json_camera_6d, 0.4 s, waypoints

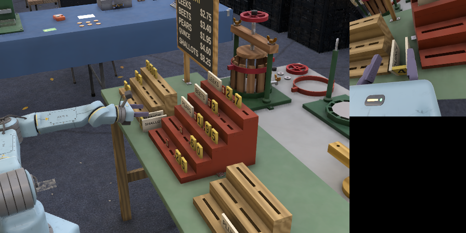R -117 -12 1702, 92 -1 40, 36 44 -82, 60. Base. Camera 893, -3 -88 -48
{"arm": {"position": [-0.117, -0.012, 1.702], "rotation": [0.161, -0.900, -0.406, 0.363, 0.436, -0.823], "gripper": 0.060}, "base": [0.000, 0.000, 0.000]}

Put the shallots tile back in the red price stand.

{"arm": {"position": [-0.115, 0.027, 1.730], "rotation": [0.134, -0.897, -0.422, 0.364, 0.441, -0.821], "gripper": 0.060}, "base": [0.000, 0.000, 0.000]}
